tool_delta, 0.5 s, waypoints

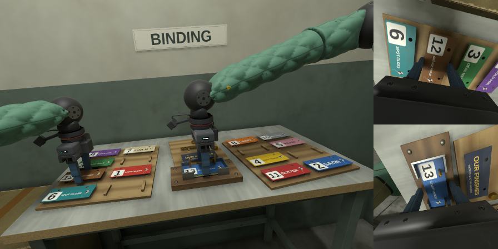R 30 283 480, 0 100 0, -12 0 99, 65. L -360 302 499, 0 100 0, -8 0 100, 55. Camera 331, -2 30 95, 100 7 0

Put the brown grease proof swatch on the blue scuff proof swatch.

R451489454500500499504 L424491465500500499497
